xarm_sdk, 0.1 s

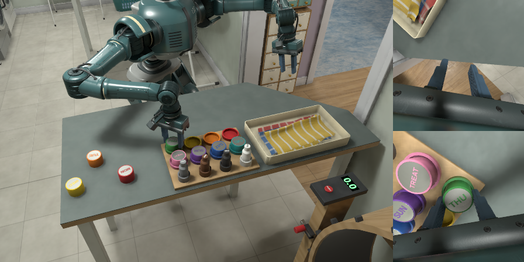R 403 -376 48, 0 -1 -100, -97 -23 0, 50. L 544 159 144, 24 -1 -97, -97 5 -25, 39. Base. Camera 1006 -916 822, -50 55 -67, 75 66 -2
right.set_servo_cartesian([402.8, -375.8, 47.9, 179.9, -0.4, -76.6])
right.set_gripper_position(383)
left.set_servo_cartesian([543.9, 158.6, 144.0, -165.8, 0.0, -93.0])
left.set_gripper_position(301)
base.move(0.0, 0.0, 0.0)

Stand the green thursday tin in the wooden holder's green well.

right.set_servo_cartesian([402.8, -375.8, 48.0, 179.9, -0.4, -76.6])
right.set_gripper_position(500)
left.set_servo_cartesian([544.0, 158.5, 144.1, -165.8, 0.0, -93.0])
base.move(0.0, 0.1, 0.0)
